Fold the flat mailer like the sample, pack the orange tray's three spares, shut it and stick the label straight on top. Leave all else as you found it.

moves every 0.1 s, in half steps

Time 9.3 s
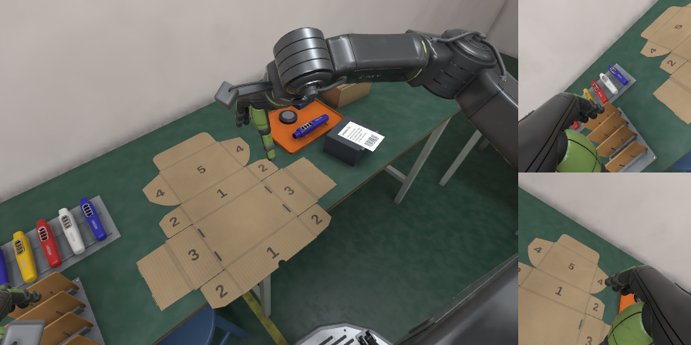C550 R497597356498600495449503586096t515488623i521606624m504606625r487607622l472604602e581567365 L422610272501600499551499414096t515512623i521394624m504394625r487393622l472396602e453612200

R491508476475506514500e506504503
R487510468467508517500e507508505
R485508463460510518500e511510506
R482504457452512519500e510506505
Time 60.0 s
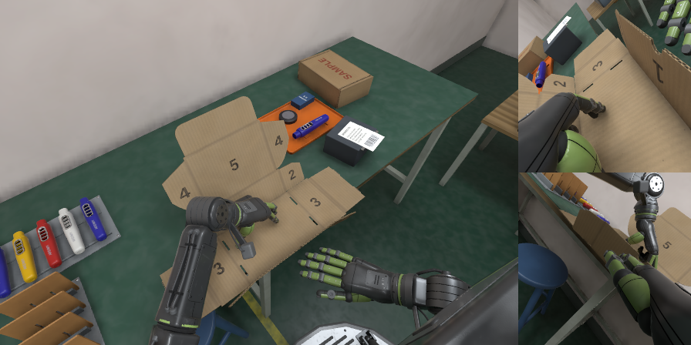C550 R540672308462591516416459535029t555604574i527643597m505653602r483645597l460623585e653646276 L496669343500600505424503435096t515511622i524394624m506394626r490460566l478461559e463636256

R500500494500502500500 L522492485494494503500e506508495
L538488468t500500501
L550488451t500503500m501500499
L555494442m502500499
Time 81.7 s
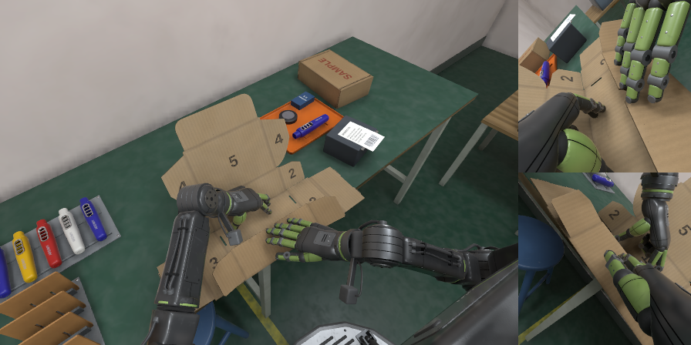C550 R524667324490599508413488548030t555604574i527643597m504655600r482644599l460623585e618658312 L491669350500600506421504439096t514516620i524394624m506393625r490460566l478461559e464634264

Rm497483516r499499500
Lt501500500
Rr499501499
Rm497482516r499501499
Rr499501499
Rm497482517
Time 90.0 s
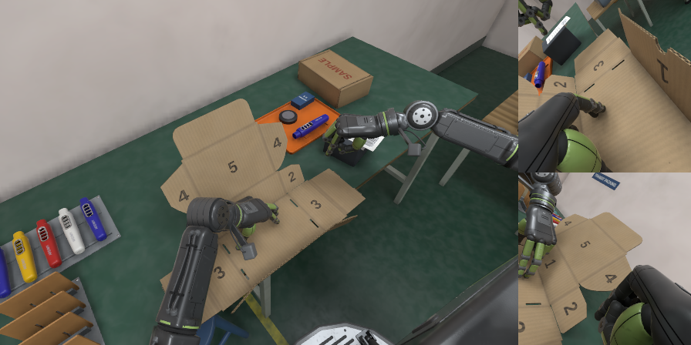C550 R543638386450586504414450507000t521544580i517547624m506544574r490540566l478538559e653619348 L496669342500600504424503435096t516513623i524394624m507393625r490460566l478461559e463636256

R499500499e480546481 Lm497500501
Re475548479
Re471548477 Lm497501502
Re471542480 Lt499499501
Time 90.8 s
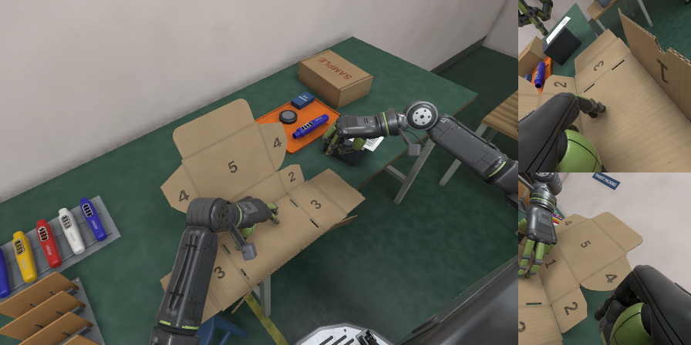C550 R543639386450587505414450507000t521544580i517547624m506544574r490540566l478538559e645632342 L496669342500600504424503435096t515513623i524394624m505393625r490460566l478461559e463636256

R479532536486502488500 Lm498502501
R459562565474506478500
R450574567472506472500
R450574552474504475500 Lt499498501m499503502
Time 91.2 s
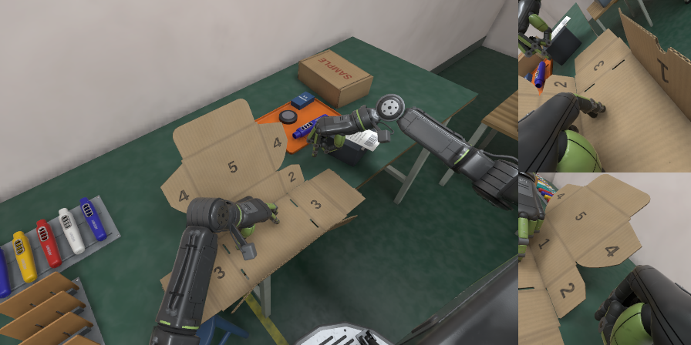C550 R535652398464593490407466517000t521544580i517547624m506544574r490540566l478538559e631631350 L496669342500600504424503435096t515513622i524394624m506392625r490460566l478461559e463636256

R451564509482498489500
R453552467494490505500
R470532435505480523500 Lm499503501
R491512422508474533500
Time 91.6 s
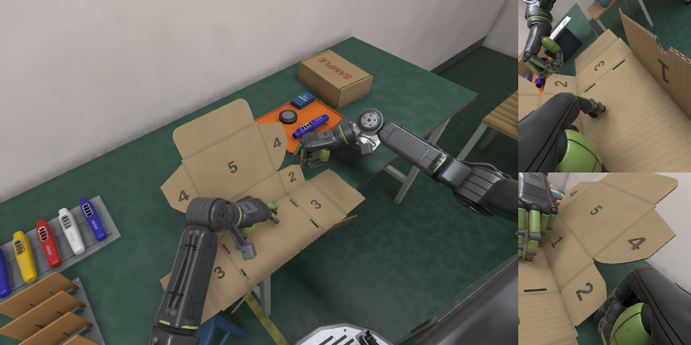C550 R528661391459589483409459509000t521544580i518543623m506544574r490540566l478538559e622635349 L496669342500600504424503435096t515513623i524394624m506394625r490460566l478461559e463636256

R504500415513472532500i500503501
R503498408517472525500i499504502
R486500410516474515500i499508503
R469496428515482508500i499504501 Lt500498501m499499501
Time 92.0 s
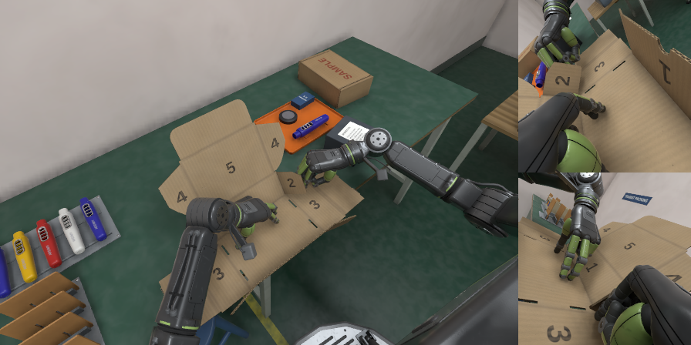C550 R526661373448584484417446486000t521544580i517548625m506544574r490540566l478538559e627642340 L496669342500600505424503435096t514511623i524394624m506395625r490460566l478461559e463636256

R447496445513498499500 Lm499499501
R434498463512512492500i500499500 Lm500499501
R429498481509516489500i500501500
R432502497505516487500i500501500 Lt501500500
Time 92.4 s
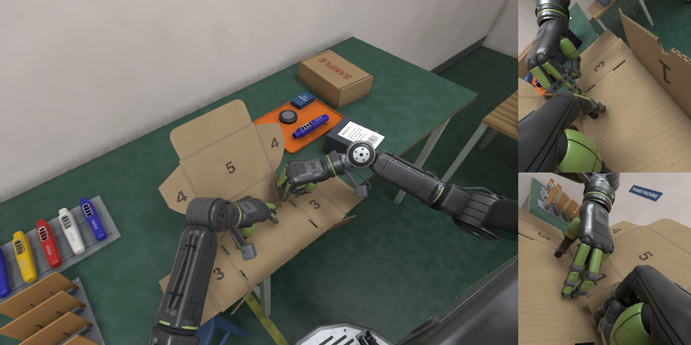C550 R514661366452587493414451488000t521544580i518546624m506544574r490540566l478538559e621644339 L496669342500600505424503435096t514511623i524394624m506395626r490460566l478461559e463636256

R447506508502512490500i500502501 Lm500498500
R464508508502506493500i499504502 Lt501501500
R483506508
R498498504 Lt500502500
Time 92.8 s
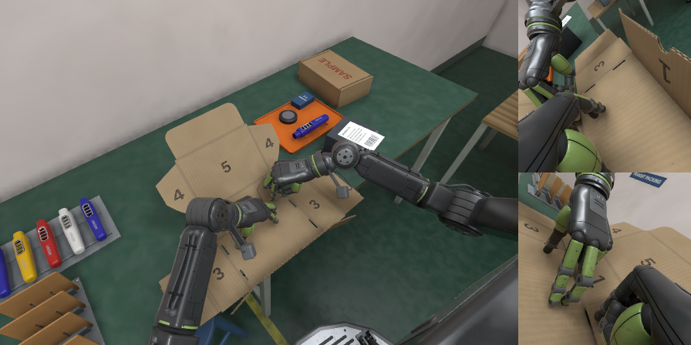C550 R506662368456590497410456492000t521544580i517547624m506544574r490540566l478538559e614644341 L496669342500600505424503435096t515511623i524394624m506394625r490460566l478461559e463636256

R517482501
R535462500500498497500 Lm500498501
R557438503500496494500 Lt501502499
R571418503502498493500
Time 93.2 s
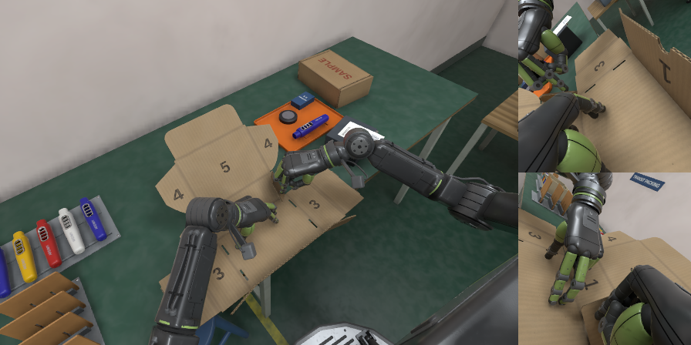C550 R513655368458591496410458491000t521544580i517548624m506544574r490540566l478538559e619641343 L496669343500600505424503435096t515511623i524394624m506394625r490460566l478461559e463636256

R579420506500502494500i500501500
R586434505499504499500 Lt500502499m499497500
R600464503497502511500
R612492501496500522500i500502501
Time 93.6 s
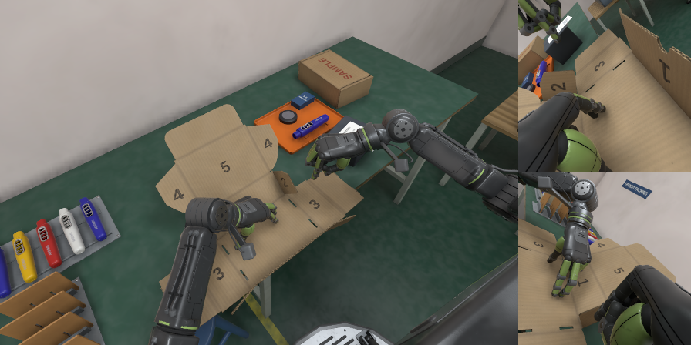C550 R535641369455589497411455493000t521544580i518546624m506544574r490540566l478538559e637636344 L496669343500600505424503435096t515513622i524394624m506394625r490460566l478461559e463636256

R620510498497500527500i500502501e613502422
R616516500497500527500e593504412
R574512500498500515500 Lt501500500
R523504501500500506500
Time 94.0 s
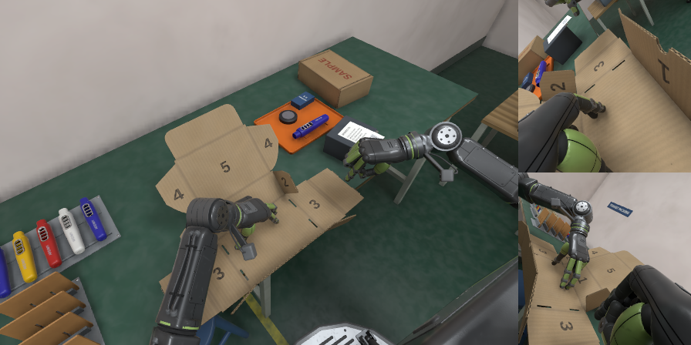C550 R554643368442582496419442493000t521544580i518548625m506544574r490540566l478538559e656636328 L496669342500600505425503434096t515513622i524394624m505394625r490460566l478461559e463636255

Lt501501499m501497500
Lt501502499
Lt501503499
R501500501 Lt501502499m500498501
R512518481498500504500
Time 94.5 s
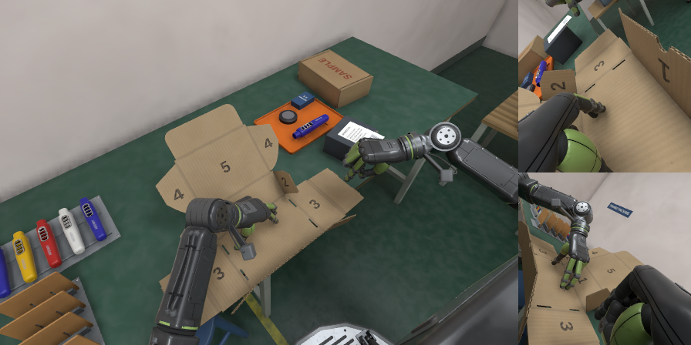C550 R553643369442581496419442493000t521544580i518548625m506544574r490540566l478538559e656636328 L496669342500600505425503434096t515515621i524394624m506393625r490460566l478461559e463636255

R532548446499500511500 Lt500501499
R546570423499500517500 Lt499498502m500498501
R548576416498500518500 Lt499497502
R527568429498500518500
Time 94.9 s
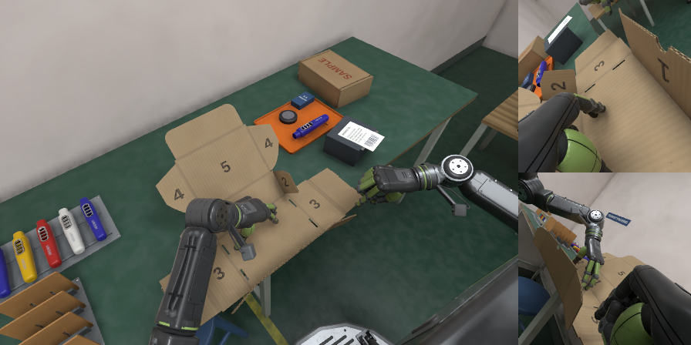C550 R562656354434575496426433494000t521544580i518548625m506544574r490540566l478538559e661641306 L496669342500600505425503434096t515515622i524394624m506393625r490460566l478461559e463636255

R494558449498498518500 Lt500497501m501499500
R463538483498498513500
R443516517498496504500 Lt501496501m501500500
R432498541500492497500
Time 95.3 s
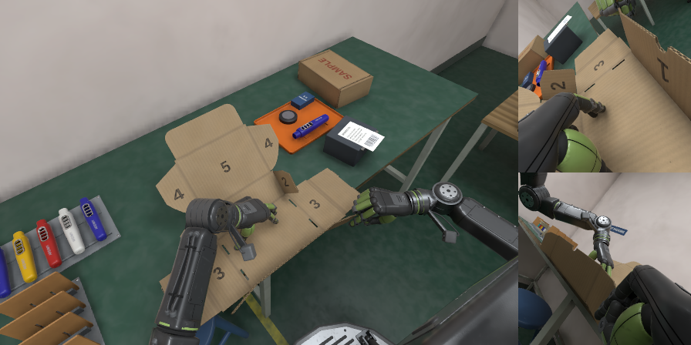C550 R555665350427568494433426494000t521544580i518548625m506544574r490540566l478538559e653648300 L496669342500600505425503434096t515514622i524394624m506392625r490460566l478461559e463636255

R431488549501488489500 Lm501501501
R428486536504482483500i499503501 Lt501496501
R416488517505476482500 Lm501500501
R417490492504470480500i498505502 Lt500498500
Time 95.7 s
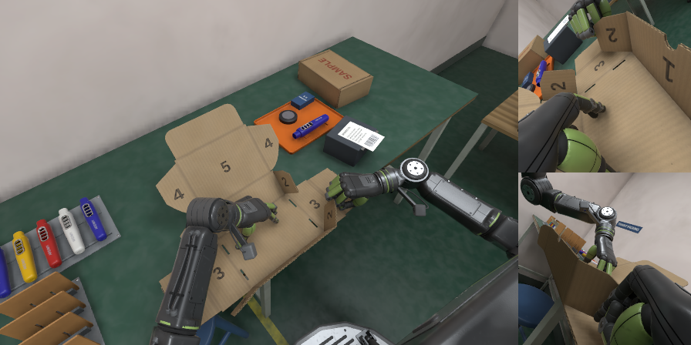C550 R540662358435575486427433483000t521544580i518545624m507544574r490540566l478538559e642648320 L496669343499600505425503434096t516511622i524394624m506393625r490460566l478461559e463636255

R428494466507466480500i499505502m499499501 Lt500501499m501500501
R446496449509468481500i499504501m500499500 Lt499505498
R463498439509474481500 Lt499506498
R479500438508482485500 Lm500501501
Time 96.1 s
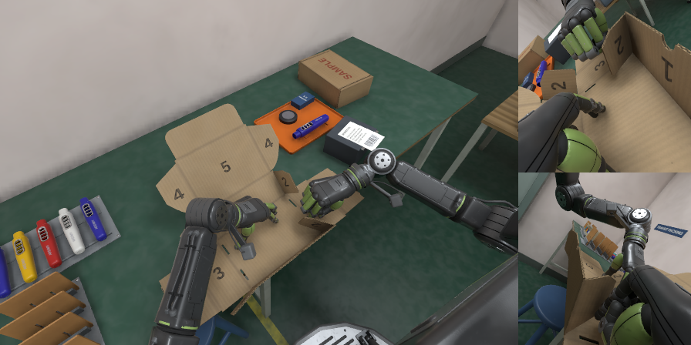C550 R529662349449583477425445465000t521544580i517548624m506543575r490540566l478538559e631647332 L496669343500600505425503434096t515514621i524394624m507393625r490460566l478461559e463636255

R492504450505490493500i499505502 Lt500500501
R500504467i499505502 Lt500497502
R502500485 Lt500497502
R504490502i499501500 Lt500497502
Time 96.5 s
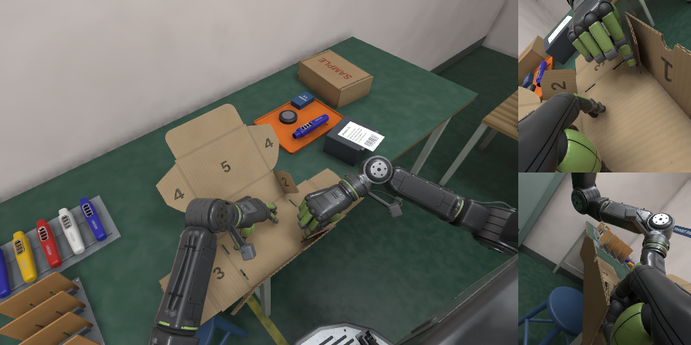C550 R527663340455586477424450458000t521544580i516553626m506543574r490540566l478538559e631647331 L496669343500600505425503434096t515515622i524394624m506393625r490460566l478461559e463636255

R506472519500504500500i500497499 Lt500496502m500502501
R513446529499506501500i500496499
R521422532497508503500 Lt501495502
R534416534495506507500i500499500
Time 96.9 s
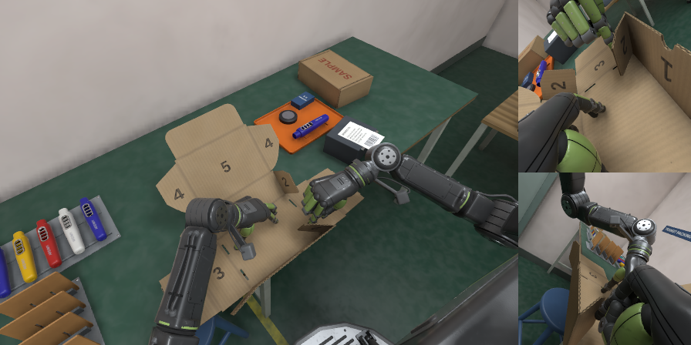C550 R530652345454586478423449461000t521544580i517548625m506543574r490540566l478538559e633644335 L496669342500600505425503434096t515514622i524394624m506393625r490460566l478461559e463636255

R552426539494502511500 Lt501495502m500503501
R567450550491494517500
R579474563488488519500 Lt501495501
R582492566481494518500 Lt501495502
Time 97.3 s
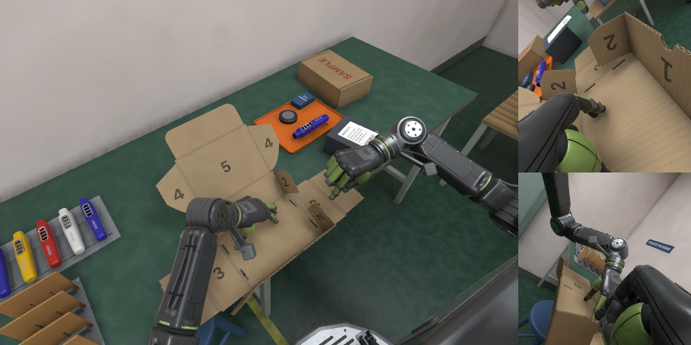C550 R541641353447580473429440463000t521544580i517548624m506543574r490540566l478538559e640640337 L496669342500600505425503434096t515513623i524394624m506393625r490460566l478461559e463636256

R573506553469510507500
R564518534459524497500 Lt501495502m500503502
R556524517452532489500 Lt501495501
R552528509448536485500
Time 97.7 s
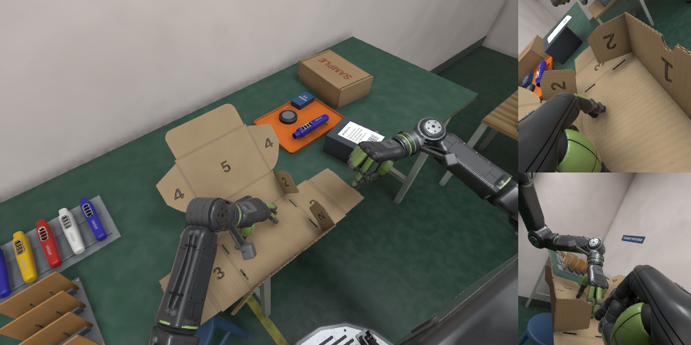C550 R558643363439568459428431492000t521544580i517548624m506543574r490540566l478538559e649639330 L496669343500600505425503434096t515512623i524394624m506393625r490460566l478461559e463636256

R551528508447536483500 Lm500504501
R551528508448536485500e557484453
R549528506448536485500e554480453
R551528505448536485500e552476453 Lt501498501
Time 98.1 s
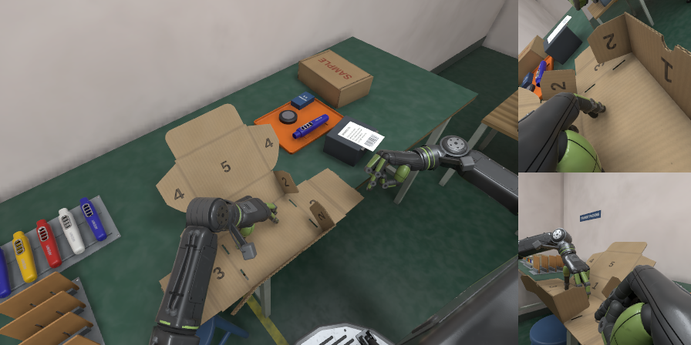C550 R569649365434556451425446538000t521544580i517548624m506543574r490540566l478538559e661636320 L496669343499600505425503434096t515511623i524394624m506393625r490460566l478461559e463636256

R551528505448538485500
R551528505448538485500
R551528505448536485500
R538520503459528488500 Lt500499501
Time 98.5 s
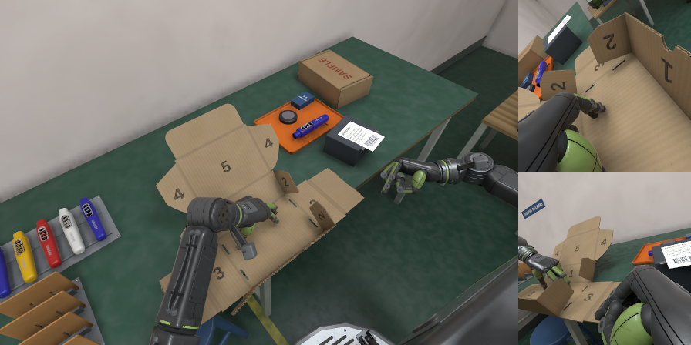C550 R578654366426545450435472571000t521544580i517548624m506543574r490540566l478538559e671630310 L496669343499600505425503434096t515511623i524394624m506394625r490460566l478461559e463636256

R515508502 Lm501503501
hold
R497500500500500500500
Lt501500500
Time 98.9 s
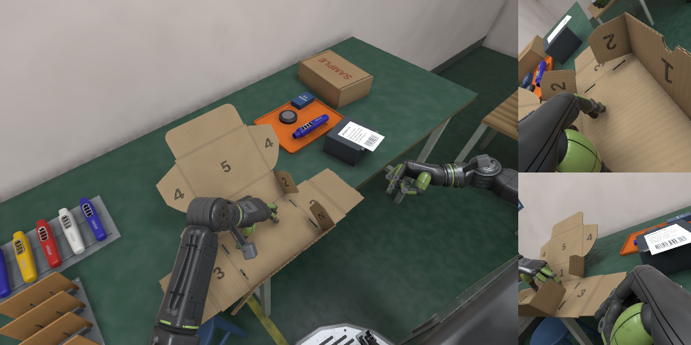C550 R582656366423541451441484579000t521544580i517548624m506543574r490540566l478538559e673628309 L496669343499600505425502434096t515511623i524394624m506394625r490460566l478461559e463636256

hold
Rt500500502i500503501m500500501
R497498500t499498517i499518504m499501511 Lt501501500
Rt497481538i501538504m498514533
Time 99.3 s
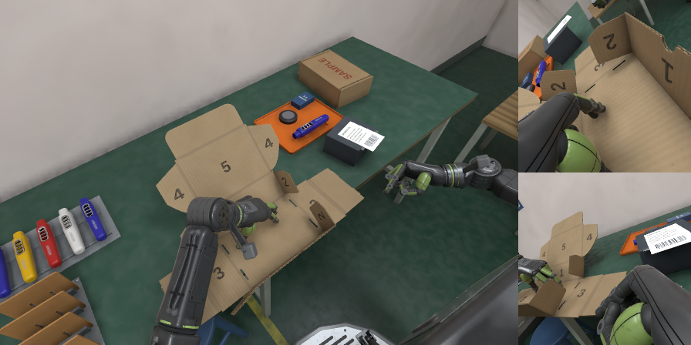C550 R582656366423541451441484579000t520544590i517558627m506543581r490540566l478538559e672628308 L496669343499600505425502434096t515511623i524394624m506394625r490460566l478461559e463636256

Rt495458541i502544501m499544547
Rt496448525i505535498m501558538l501501500 Lm501502501
Rt498462507i506524495m502542518
Rt499481499m501525502 Lt500501500
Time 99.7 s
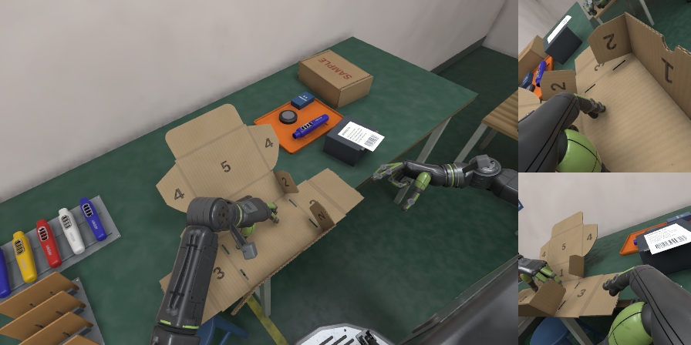C550 R582656366423541451441484579091t516493624i522600626m506598626r490540566l479539559e672628308 L496669343499600505425503434096t515511623i524394624m506394625r490460566l478461559e463636256

Rt499492498m500511499 Lm502502501
Rm500507499
R499502499499502499500 Lt500502499
R499524496479510495500
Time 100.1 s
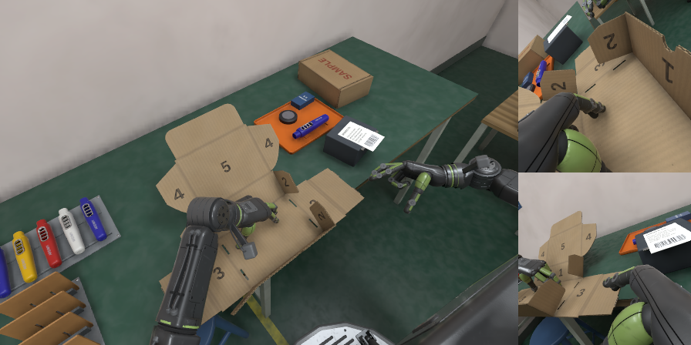C550 R582657366423540451442486580096t515488623i523602626m506606625r490540566l479539559e673628308 L496669343499600505425503434096t515512623i524394624m507394625r490460566l478461559e463636256

R499550490458520490500e511484501
R495562488455522489500e507490502
R491560487464516493500e496506501
R477546483479508498500e489516499 Lm501501501
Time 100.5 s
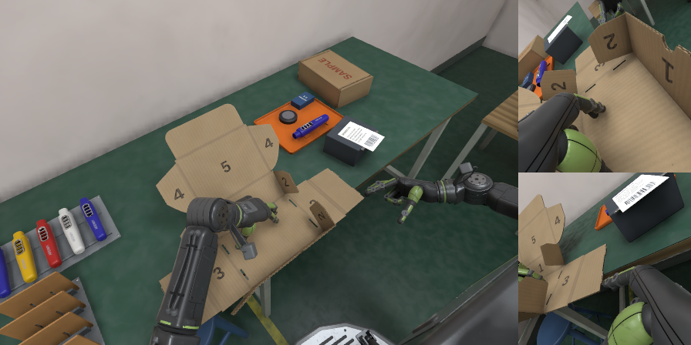C550 R580669364418530451453515587096t515487623i523602626m506606625r490540566l479539559e673627308 L496669343499600505425503434096t515513623i524394624m507394625r490460566l478461559e463636256

R464530476490504501500
R456512470
R453502467 Lt501500500
R467496479
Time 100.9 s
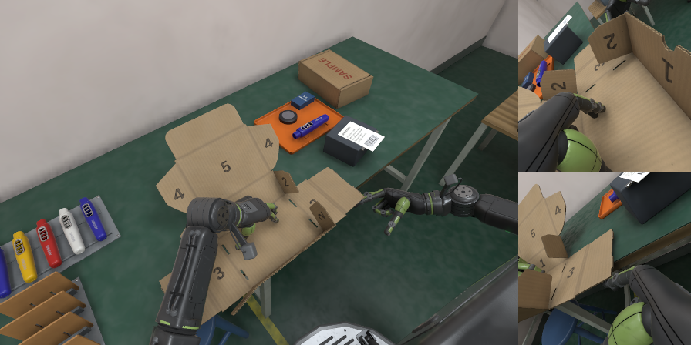C550 R571672357417528451454516587096t515487623i523602626m506606625r490540566l479539559e671631307 L496669343500600505425503434096t515512623i524394624m506394625r490460566l478461559e463636256

Lt501500499
R497498500i501505498 Lt500501499
Ri501506498
R499498499t500505501i501499499m500495500 Lt500504498
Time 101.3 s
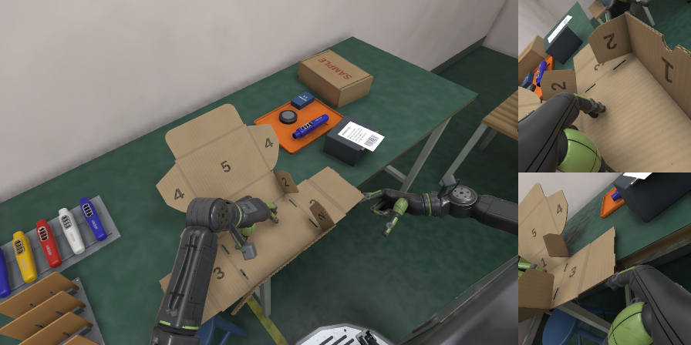C550 R570672357417528451454516587096t515487623i523603625m506606625r490540566l479539559e671631308 L496669343500600505425503434096t515513622i524394624m506394625r490460566l478461559e463636256

R494486500514498503500t500512502i500490500m500488500
R490470501528494507500t500513501m500488500
R484464501535492509500t500513500i500492499m500488500 Lt500499502
R483464502539490510500t500511500i501492499m500488500 Lt500497502
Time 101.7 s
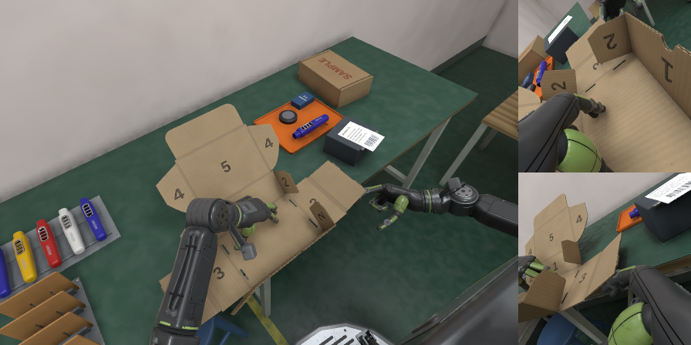C550 R569667357418533454451499587076t515501624i523592626m506593625r490540566l479539559e669633305 L496669343500600505425503434096t515516621i524394624m506393625r490460566l478461559e463636255

R480468505545486511500t500513500i501489500m500488500e479524492 Lt500497502
R477470507549484509500t500507500i500489500m500494500 Lt500497501
R474472510551482508500t500505500i500495500m500495500 Lt500496501
R471472510552480509500t500501500m500498500 Lt500496501m500502501
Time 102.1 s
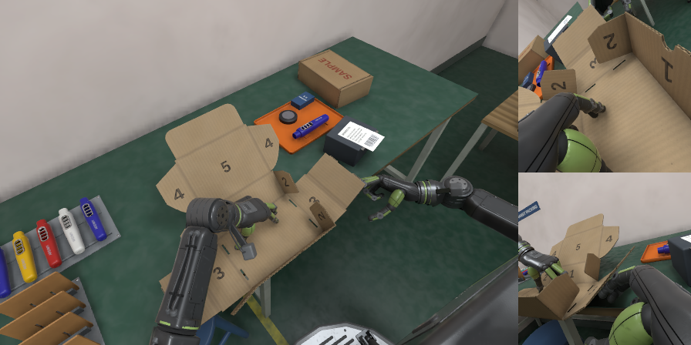C550 R564660359421545459442462572053t515512624i523580625m506582625r490540566l479539559e664639304 L496669343500600505425503434096t515514622i524394624m506393625r490460566l478461559e463636255

R468474510552478509500t501514499i500495500m500492499r500500498l500500499
R468476510549476509500t502527495i499488498m500486497r500500497l500500497 Lt500497501
R467476508546476509500t502530493i499485498m500485496r500500497l501500497 Lt500497501
R464478508545474508500t499490501i501505500m500505501r500500502l500500501 Lt500497501
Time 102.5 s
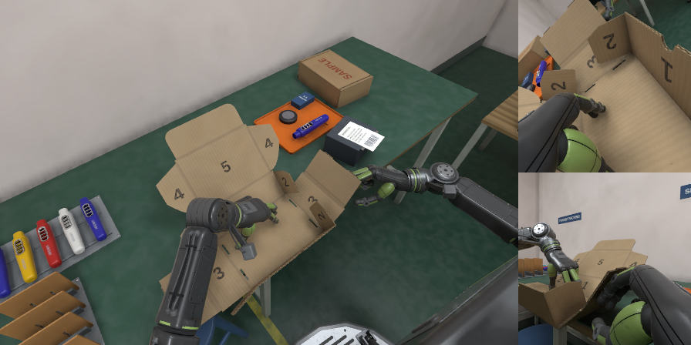C550 R557655362424554464435436541013t517539620i522567624m506567622r490540563l479539557e655645310 L496669343500600505425503434096t515512622i524394624m506393625r490460566l478461559e463636255

R463478507545472508500i502513502r500500502l500500502 Lt500498500
R460478507543468509500i502516502r500500502 Lt499500500
R459478505543466509500i501511501r500500501l500500501 Lt499503499
R457478504541464509500i501507500 Lt499504499
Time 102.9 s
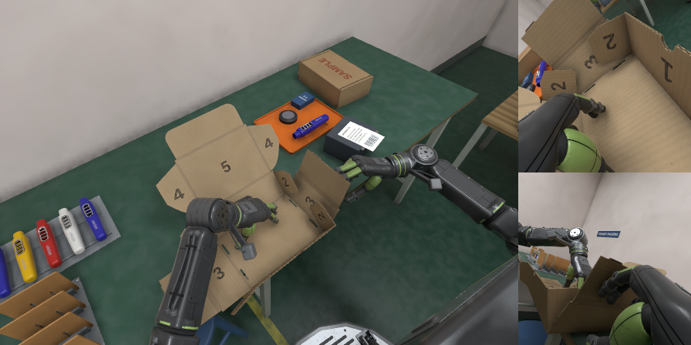C550 R549651363429561466434425501051t515515624i524582626m506579625r490540566l478539559e645647321 L496669343500600505425503434096t515514622i524394624m506393625r490460566l478461559e463636255

R459480500534466507500
R459482497528470507500i500502499 Lm501502502
R461486493521472505500 Lt500500499
R464486490514474503500i500500499 Lt501497502
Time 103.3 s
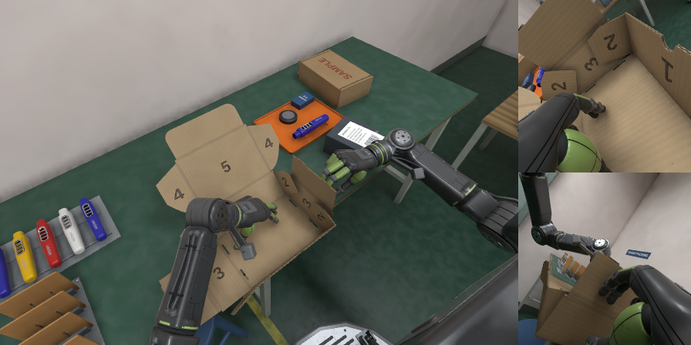C550 R541648362434565462441424472052t515514624i524583625m506579625r490540566l478539559e633645333 L496669343500600505425503434096t514516621i524394624m507394626r490460566l478461559e463636255

R464488487510480502500i500499500
R464492484507484502500 Lm500502501
R472496485504488502500i500500501 Lt501498501
R479498486501494501500i499500501 Lt501497501
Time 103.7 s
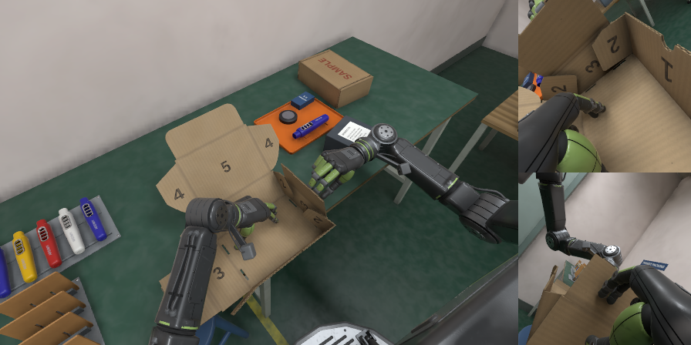C550 R534647359438566459445425462050t515514624i524580625m506579625r490540566l478539559e625645337 L496669343500600505425503434096t515514622i524394624m507393626r490460566l478461559e463636255

R486500491e496498504
Lt501496501m500503500
hold
hold
Lt501496502
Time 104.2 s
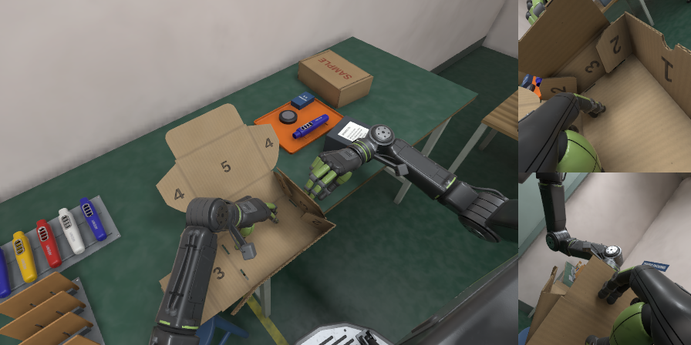C550 R533647358438566458446425462050t515514624i524579626m506579625r490540566l478539559e625644338 L496669343500600505425503434096t515514622i524394624m506393625r490460566l478461559e463636256

hold
Lt501495502
Lm500504502
R503500500t500495500i500506500m500505500
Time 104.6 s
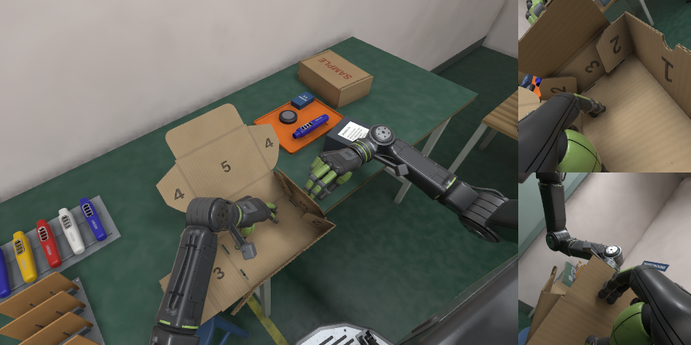C550 R533647358438566458446425462050t515514624i523579626m506580625r490540566l478539559e625644338 L496669343499600504425503434096t515513623i524394624m506393625r490460566l478461559e463636256

R528504515499510501500t500483500i500521499m500517500
R558508534497520503500t500483500i500524498
R576512544497522506500i500521497
R579514547497518506500i500511498m500504500
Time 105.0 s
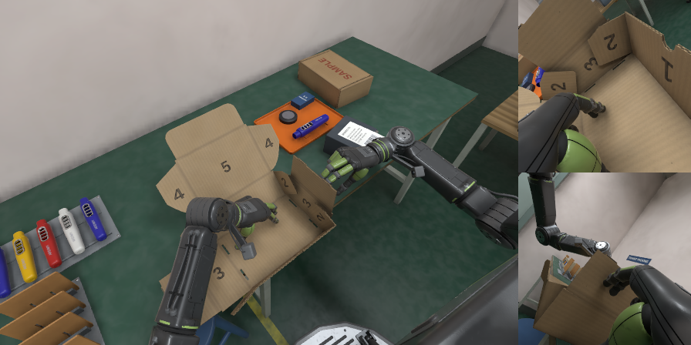C550 R545649366431563465444422471088t515497625i523604624m506596625r490540566l478539559e633645334 L496669343499600505424503434096t515513623i524394624m506393625r490460566l478461559e463636256

R578516550495514507500i500505499 Lt501495502
R577512552497510506500i500497501
R571492549501506499500i500491502 L502512493m500504502
R563468545505504490500i500491502 L502508493
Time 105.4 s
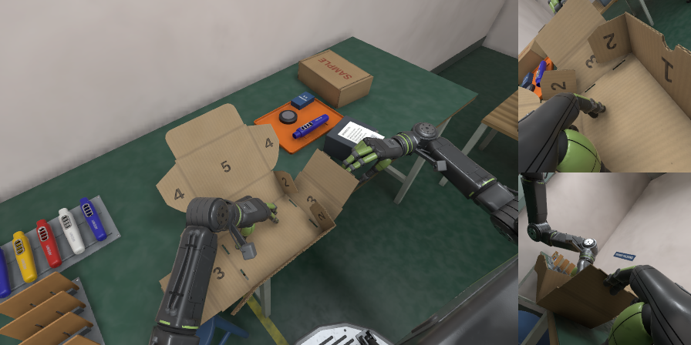C550 R562649377427562470443422475087t515497624i523601625m506597626r490540566l478539559e640642334 L496669343499600505425503434096t515511623i524394624m506393626r490460566l478461559e463636256

R533442527509498481500e535456536 L499490493t501496501m500505501
R501428507513490472500 L498466491494498503500
R470426484516486470500 L495432486499492501500t500501500m500501500
R448430469518484470500 L490408474500488500500t499504499m500497499
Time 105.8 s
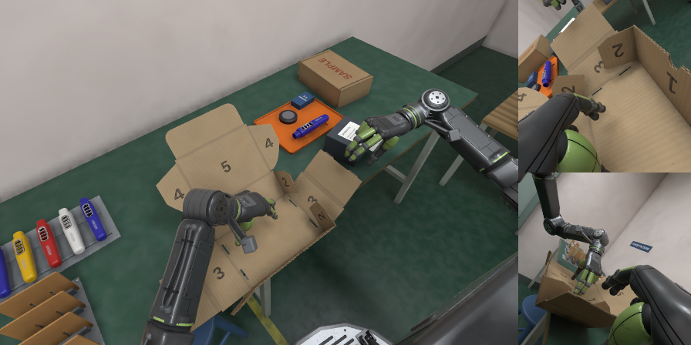C550 R562637379441576472432435466085t515497624i523597626m506597626r490540566l478539559e644633343 L495662341498600502426501433096t516508624i524394624m506398626r490460566l478461559e461634256

R437434460518482470500 L485396460500482500500t499504499m500496499
R434438460517482471500 L478396449500476500500
R428452460517488471500 L459416440510472493500
R423468460517496471500 L436442436523472487500e478490390
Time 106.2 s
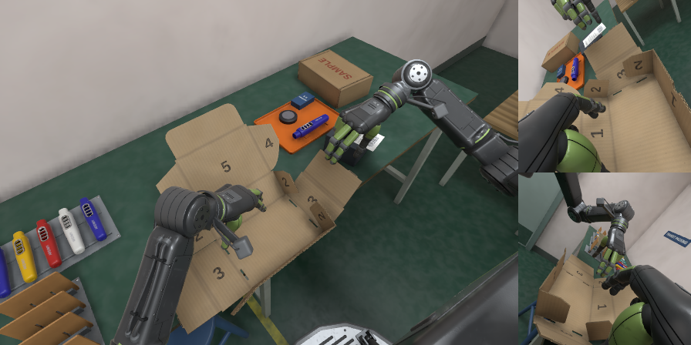C550 R547625370466592478424460449085t515497624i523597626m506597626r490540566l478539559e634625354 L488639330501600508441507420096t515512623i524394624m506394625r490460566l478461559e453628248

R424482458517504474500 L421468437530472483500e489492358
R428492463517508477500 L413486441532474482500e498478347
R432500467515508478500 L413494444532474482500e514476352
R433500469514508479500 L415496448532474482500e533488373
